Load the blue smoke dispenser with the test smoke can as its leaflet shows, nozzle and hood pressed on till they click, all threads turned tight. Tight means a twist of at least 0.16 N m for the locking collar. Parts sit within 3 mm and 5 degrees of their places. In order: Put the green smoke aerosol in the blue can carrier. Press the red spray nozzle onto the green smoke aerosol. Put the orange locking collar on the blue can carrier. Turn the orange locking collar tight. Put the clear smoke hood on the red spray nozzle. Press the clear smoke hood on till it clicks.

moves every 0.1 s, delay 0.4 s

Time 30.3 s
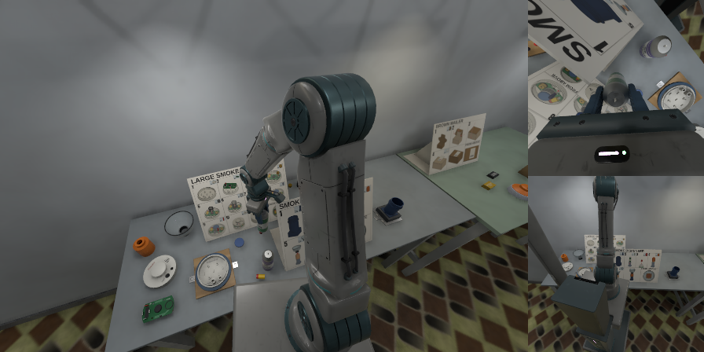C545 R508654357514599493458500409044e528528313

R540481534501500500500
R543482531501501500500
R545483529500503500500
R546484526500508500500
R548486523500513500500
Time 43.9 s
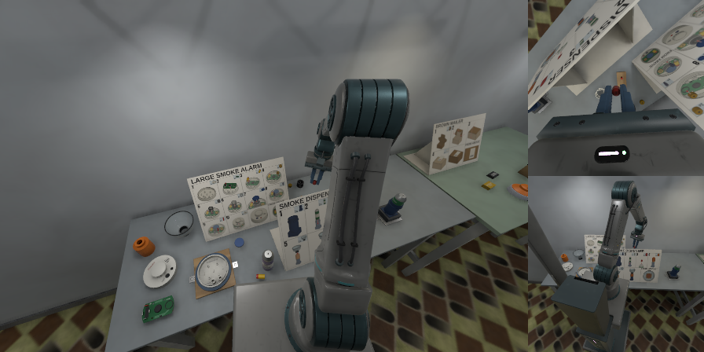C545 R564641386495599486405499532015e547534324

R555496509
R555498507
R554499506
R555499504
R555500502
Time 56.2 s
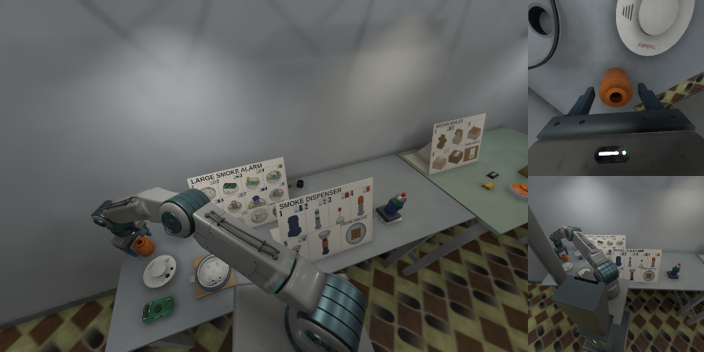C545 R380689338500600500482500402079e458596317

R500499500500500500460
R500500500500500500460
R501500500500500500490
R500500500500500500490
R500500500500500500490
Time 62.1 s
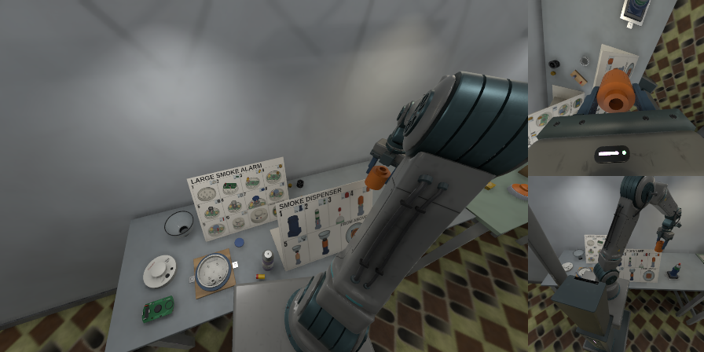C546 R613619370500600500565500424058e567528304

R550520511e549533506
R549523511e546536506
R540528511e536535510
R529531511e530533508
R516529507
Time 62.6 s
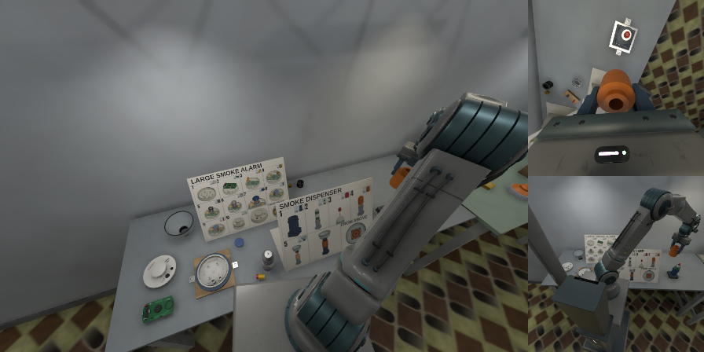C546 R641626375500600500565499424058e589542312

R508524503
R501514501
hold
hold
hold
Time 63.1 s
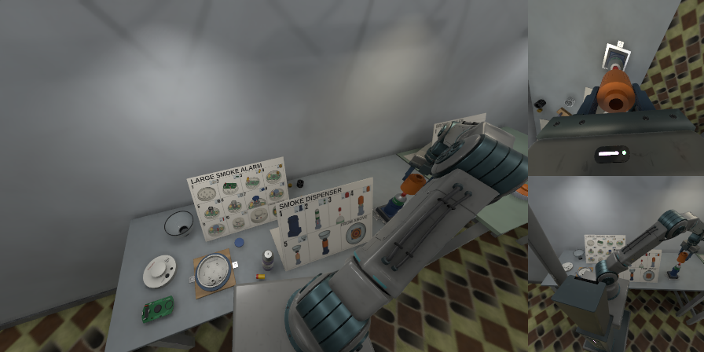C545 R657642380500600500565500424058e602557317

R504508505
R508516508
R507523506
R503524502
R500524500
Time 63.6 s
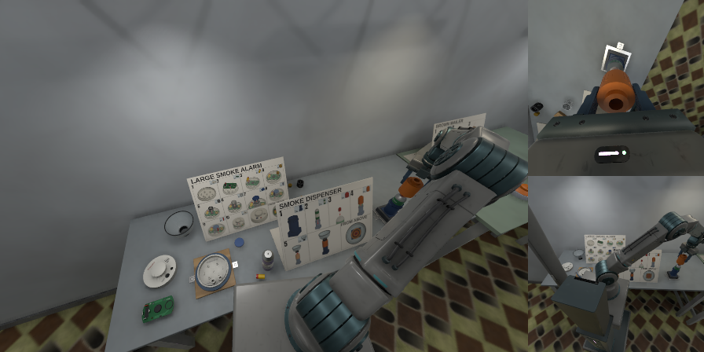C545 R658644380501600500565500424058e603558317

R499524500
R500521500
R500516500e506508499
R500512500e507507497
R500509500e506505497
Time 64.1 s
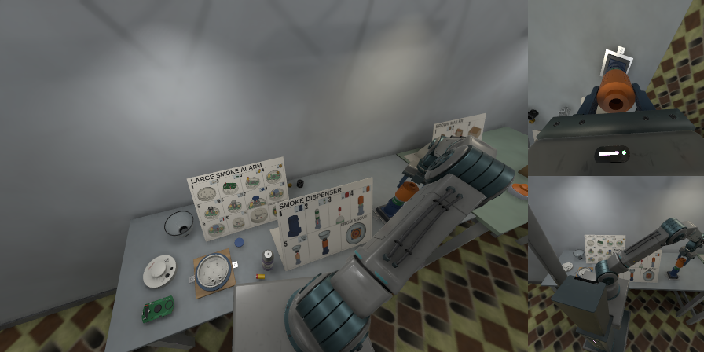C545 R660656383501600500565500424058e607565320

R500507500
R500506499
hold
hold
R500502500
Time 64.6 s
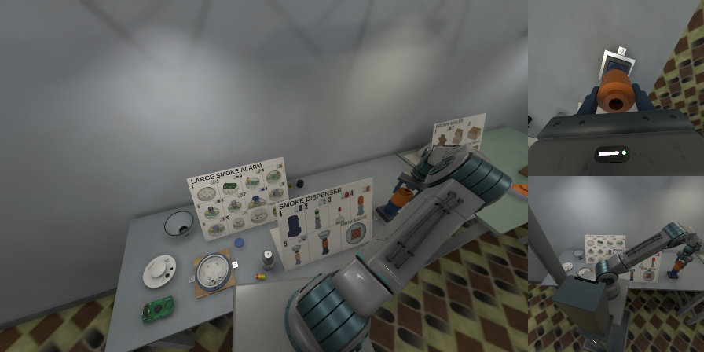C545 R660663383501600500565500424058e609569320

R500500499
R499498499
R499498498
hold
R500501500
R500503500
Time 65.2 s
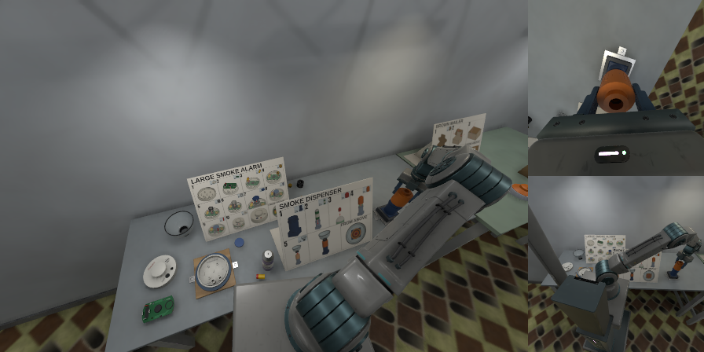C545 R660663382501600500565500424058e609568319

R500504500
R500504500
R500505500
hold
hold
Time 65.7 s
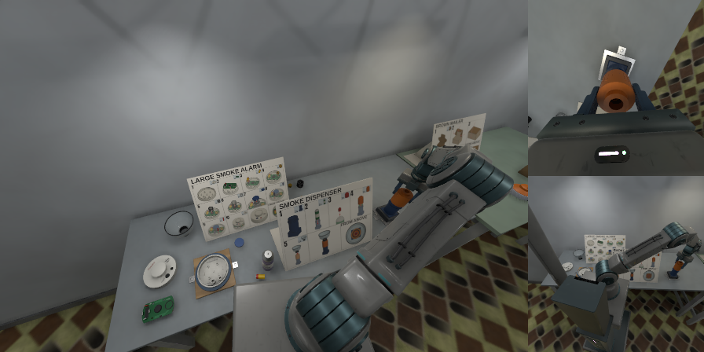C545 R660664382501600500565500424058e609568319

R500502500
R499499500
R499498500
R499498500
R499499500
R499501500
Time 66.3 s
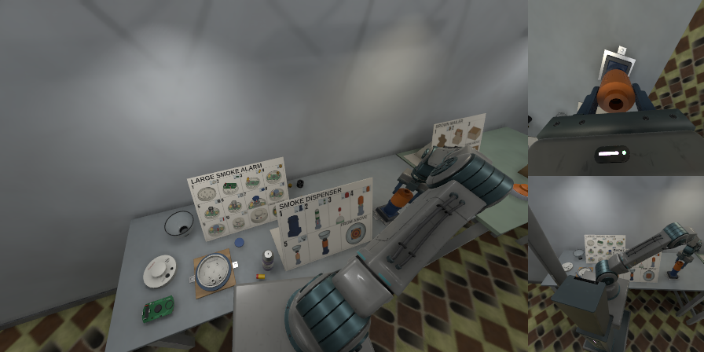C545 R660664382500600500565500424058e609568319

R500503500
R500504500
R500504500
R500505500500501501500
hold
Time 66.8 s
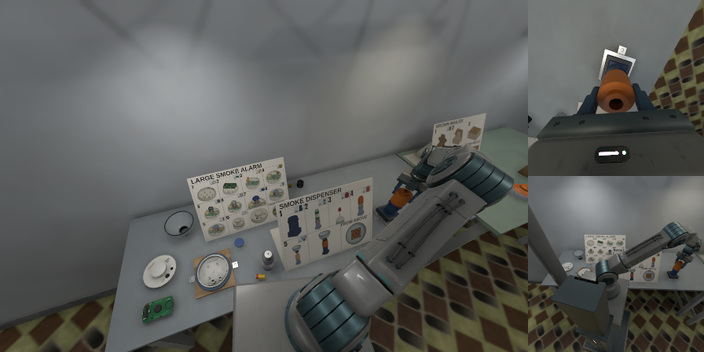C545 R659664382501600500565500424058e609568320

R500505499500500501500
hold
hold
R499503500500524501506
R499501500500548502500
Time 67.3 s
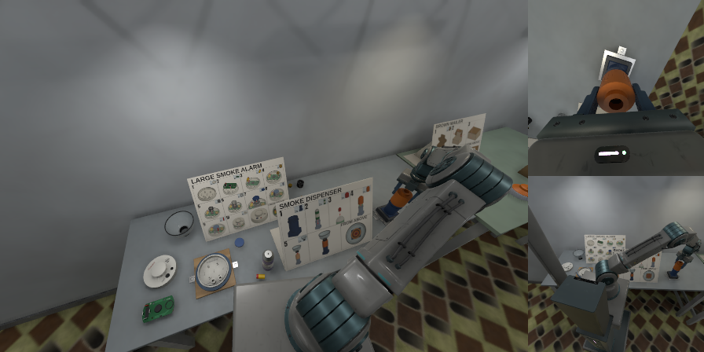C545 R660664383501600501565500424058e609568320

R500500500500559501500
R500498500499559501500
R500499500499559501500
R500500500500558500500
R500500500500558500500
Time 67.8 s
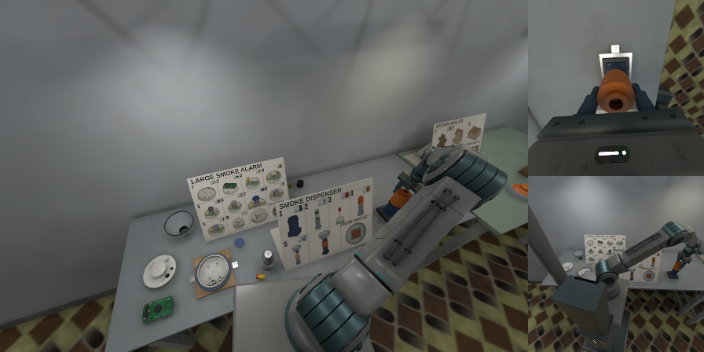C545 R659664382500600500515500401059e606567322

R499499500500559500500
R500500500500559501500
R500500500500559501500
R500500500500559501500
R500500501500558500500
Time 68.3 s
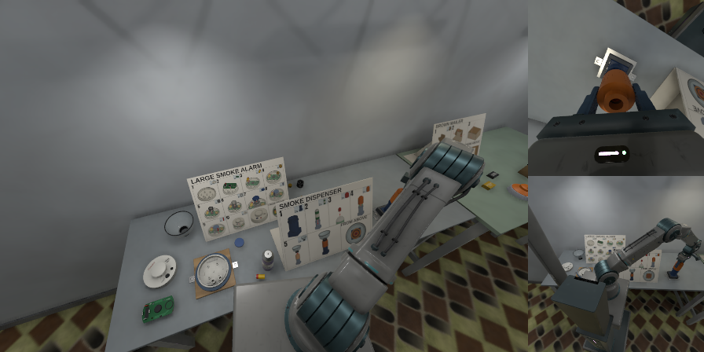C545 R659664382500600500419500441059e601567329

R499500500500558500500
R499500500500559501500
R500500500500559501500
R500501500500559501500
R500501500500559501500
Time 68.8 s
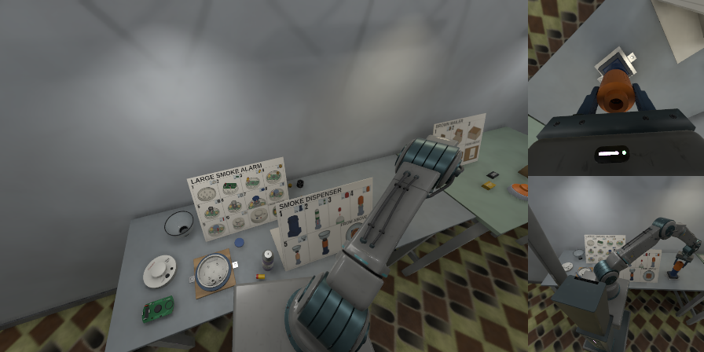C545 R659664382500600500410500543059e596568334

R500500500500559501500
R500500500500558500500
R499500500500558500500e488507513
R500501500500559501500
R500501500500559501500
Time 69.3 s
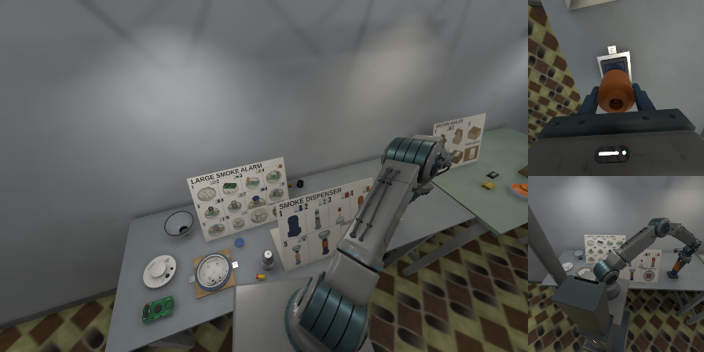C545 R659664382499600500497500600059e591570340

R500500500500559501500
R500500500500559500500
R500500500500559500500
R500501500500559500500
R500500500500559501500
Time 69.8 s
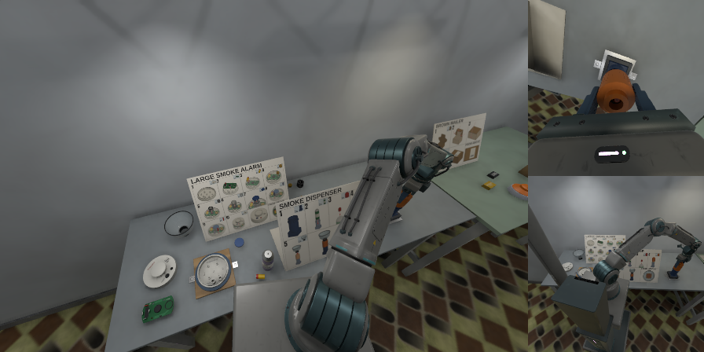C545 R659664382499600500587500549059e586574345

R500500500500558501500
R500500500500558501500
R500501500500556500514e492511509
R499500500500536500500
hold
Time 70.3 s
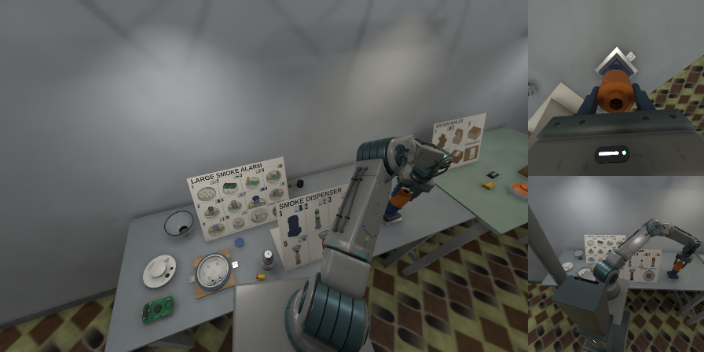C545 R659664382500600500584500446059e582578350

hold
R501500499500496500500
R500500500500475500500
R500500500500452500500
R500499500500441499500
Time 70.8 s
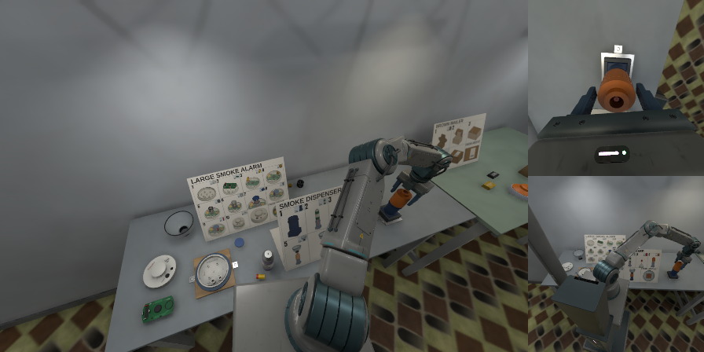C545 R659664382501600500545500411073e580581352

R500500500500440499500
R500500500500439499500
R500500499500439499500
R500499500500439499500e507493493
R499499500500439500500
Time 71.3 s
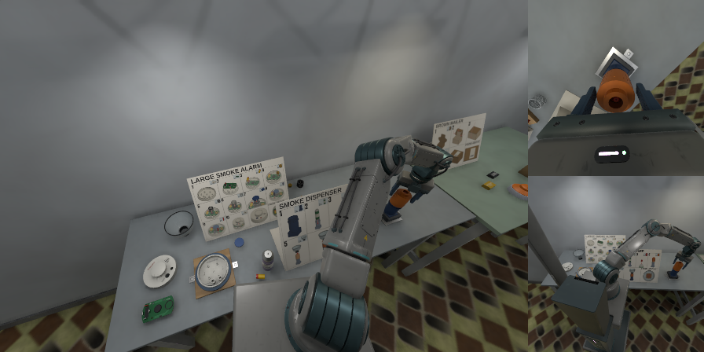C545 R659664382500600500598500481073e583577349

R500500500500439500500
R501499500500440499500
R500500500500440499500
R499500500500439499500
R500500500500439500500
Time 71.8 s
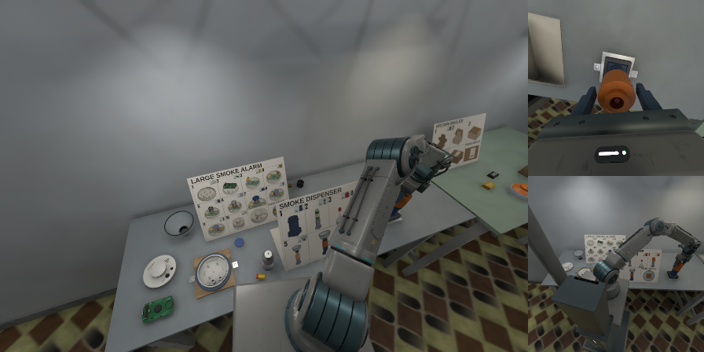C546 R659664382500600500568500573073e587573344

R500499499499439500500
R500499499500439499500
R500499500500439499500
R500500500500440499500
R500501500500440500500
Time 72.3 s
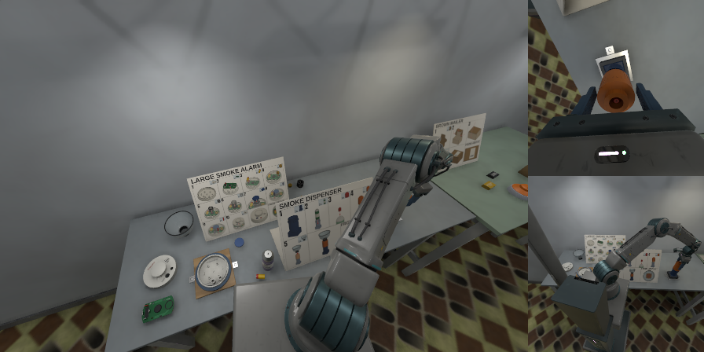C545 R659665382499600500464500593073e592570338

R500500500500439500500
R500499500500439499500
R500499500500439499500
R500500500500439499500
R500500500500440500500e508500491
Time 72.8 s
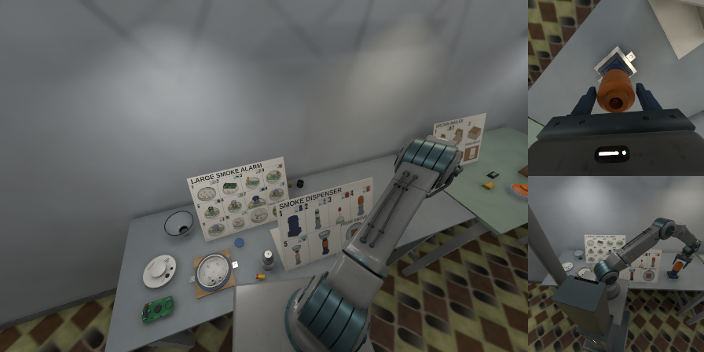C545 R659665382500600500400500508073e598568332

R500500499500440500500
R500500500500439499500
R500500500500439499500
R500500500500439499500
R500500500500444500500
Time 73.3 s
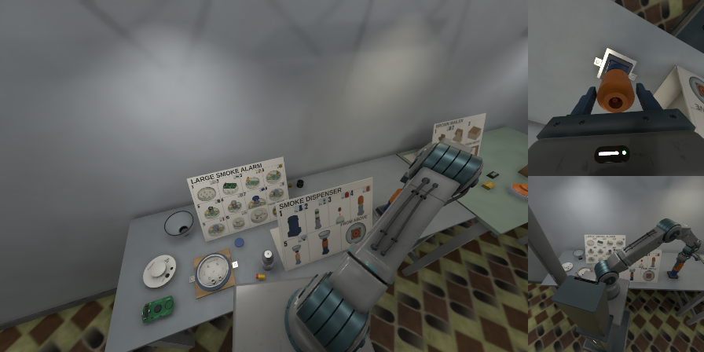C545 R659664382500600500450500414073e603567327

R500500499500465500500
R500500500500487500500
hold
hold
R499500500500500500482
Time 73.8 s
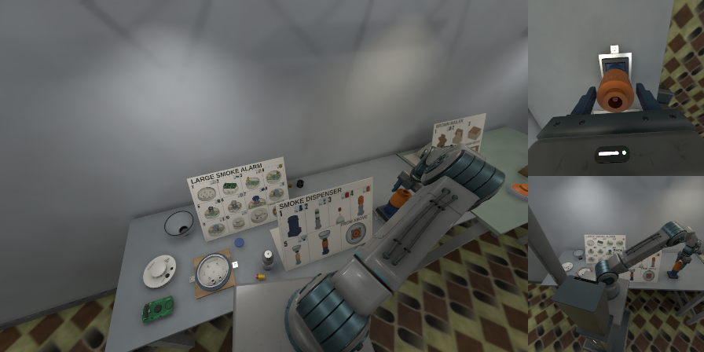C545 R659665382501600500545499411073e608568321

hold
hold
hold
hold
hold
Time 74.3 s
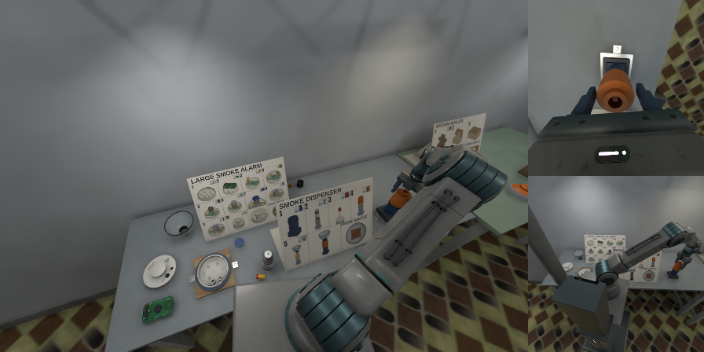C545 R659664382501600500545499411073e608568321

R500500499501504500500
R500500499501525501495
R500500500500548501500
R500501501499559501500
R500501500499560501500
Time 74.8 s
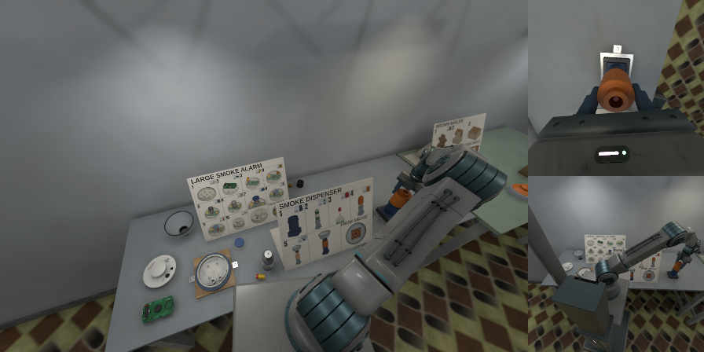C545 R659664382501600500543500410059e608568321

R500501500500560500500
R500501500500561500500
R500501500500561501500
R500501500500561501500
R499501500500561500500
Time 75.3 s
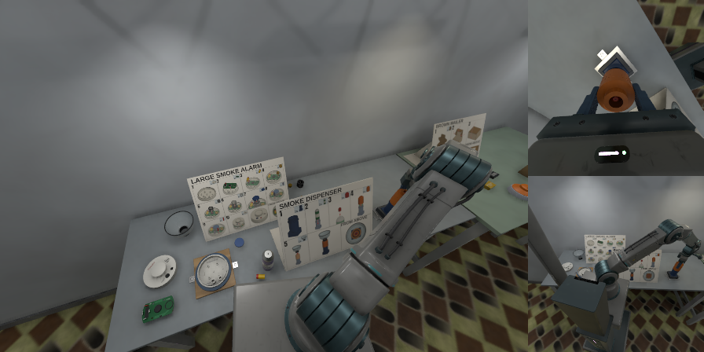C545 R659665382500600500447500415059e603567327

R499501500500561501500
R499501500500561501500
R500501500500561501500
R499501500500560501500
R499501500500560501500
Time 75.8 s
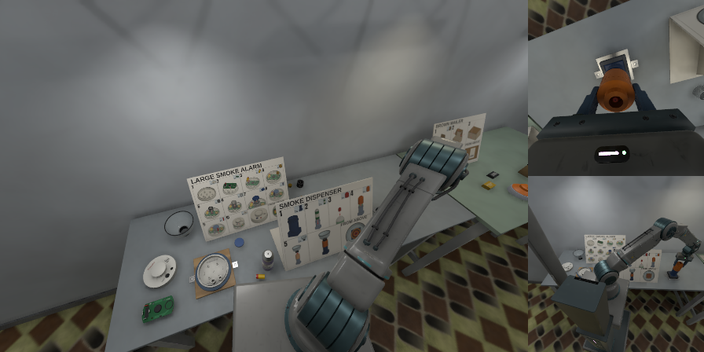C545 R659665382500600500402500522059e597567333

R499501500500561501500
R499501500500561501500
R499501500500561501500e489507513
R499501500500561501500
R499501501500561501500
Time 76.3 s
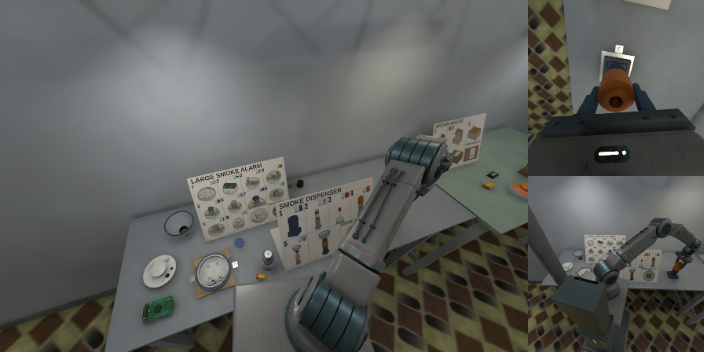C545 R659665382500600500467500594059e592569339

R500501500501561501500
R500501500501560501500
R500501500500560500500
R500501500500561500500
R500501500500561500500
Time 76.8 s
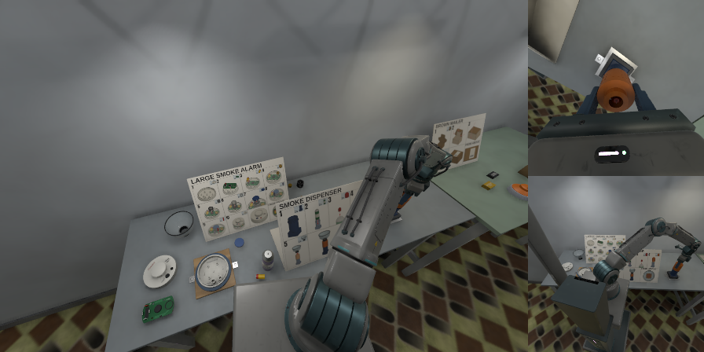C545 R659665382500600500571500571059e587573344

R500501500500561501500
R499501500500561501500e491512510
R499501500500561501500
R499501500500557501514
R499501500500536501500
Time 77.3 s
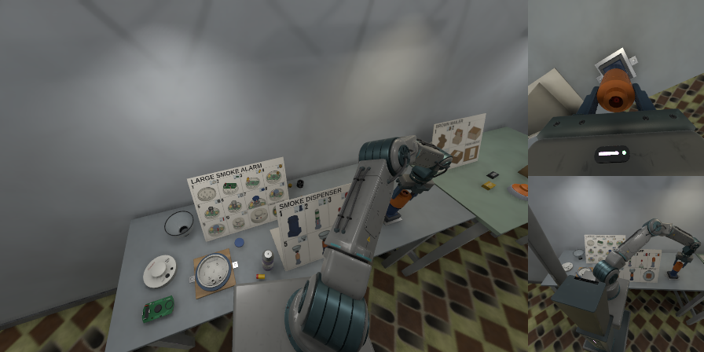C545 R659665382500600500594500467059e583577349

hold
R501500500500502500500
R501500500500496500500
R500500500500475500500
R500500500500452500500
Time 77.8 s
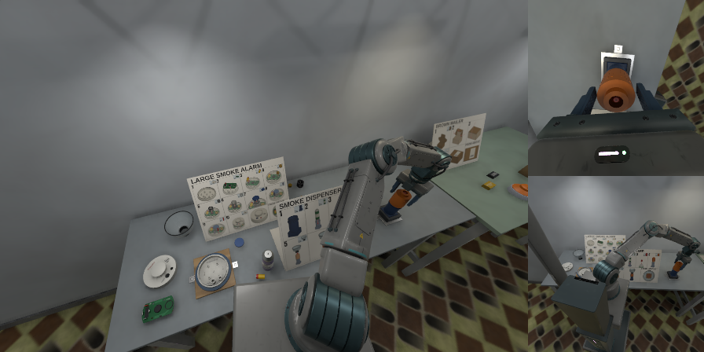C545 R659665382500600500545500411073e580581352

R500499500500441499500
R500499499500440499500
R500500500500439499500e506492493
R500500500500439500500
R500500500500439500500
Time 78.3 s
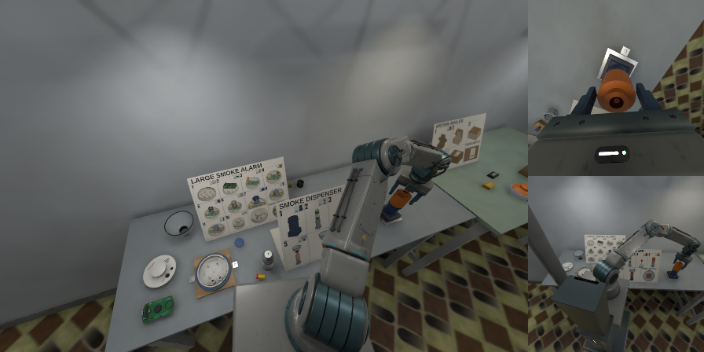C545 R659665382500600500586500450073e582578350

R500499500500439500500
R500499499500439499500
R500499500500440499500
R499500500500440500500
R500500500500439500500
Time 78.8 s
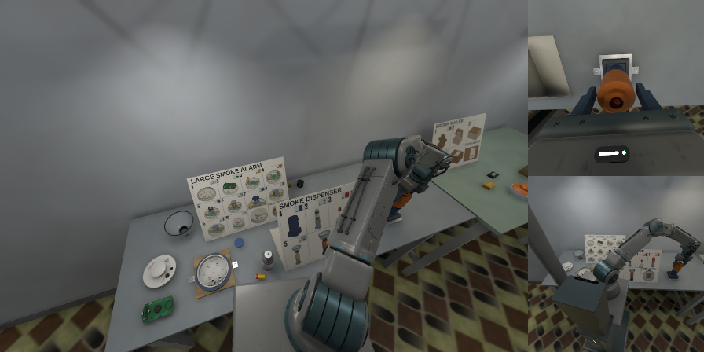C545 R659665382500600500583500556073e586574345

R500499500500439499500
R500499499500439499500
R500500499500439500500
R500500500500439500500e508497492
R500500500500440499500
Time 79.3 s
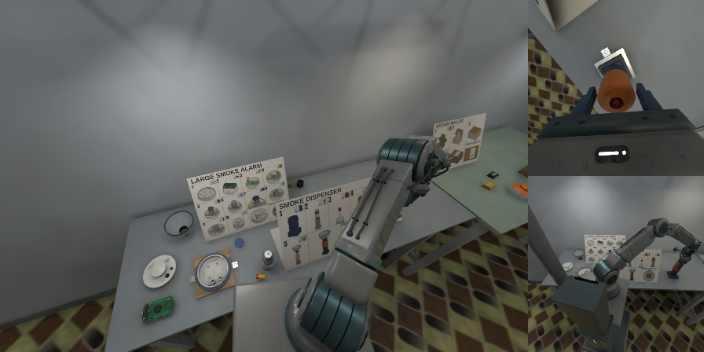C545 R659665382500600500485500599073e591570340

R499500500500440499500
R500500500500439500500
R501500500500439500500
R500500500500439499500
R500499500500439499500
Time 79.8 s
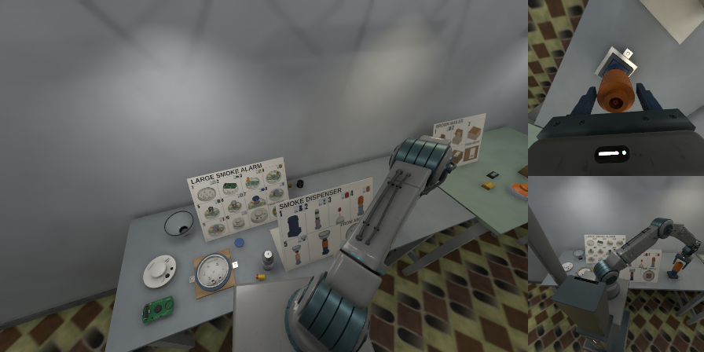C545 R659665382500600500405500530073e596568334

R500499499500440499500
R500500499500440499500
R500500500500439500500
R500500500500439500500
R500500500500439500500
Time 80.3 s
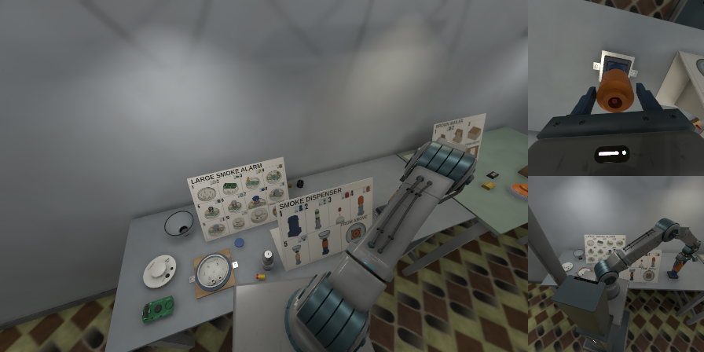C545 R659665382500600499432500427073e602567328

R500500500500444499500
R500500500501465499500
R499500500501487500500
hold
hold
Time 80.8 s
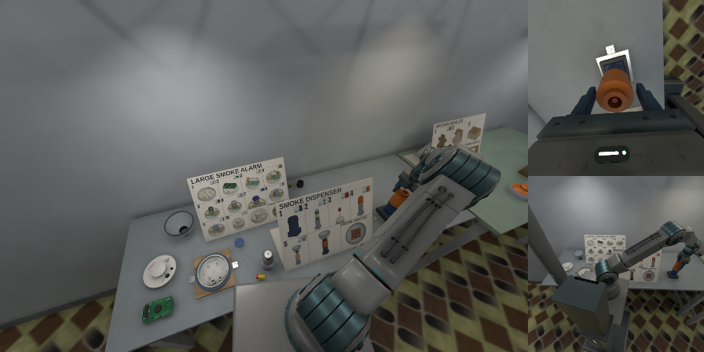C545 R659665382501600500534499406073e608568322

R500500500500500500482
hold
hold
hold
R500501500500504500495
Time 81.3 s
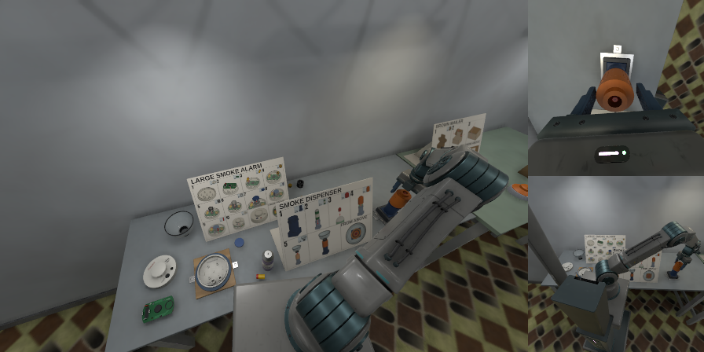C545 R659665382501600501545500411059e608568321

R500501500500525500500
R500501500500547501500
R500501500500558501500
R500501500500560501500
R500501500500560501500
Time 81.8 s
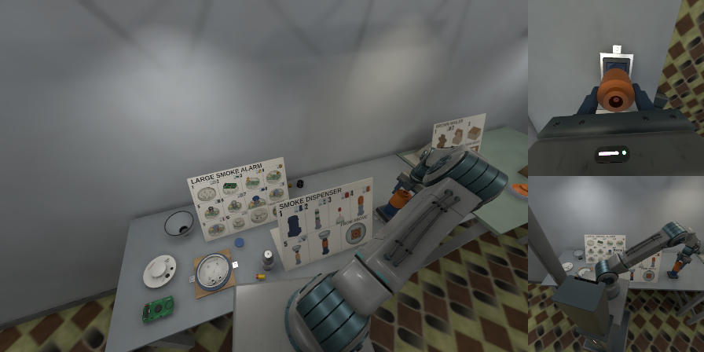C545 R659665382501600500532500405059e608568322

R500501500500560501500
R500501500500560501500
R500501500500559501500
R499501500499559501500
R499501500499560501500
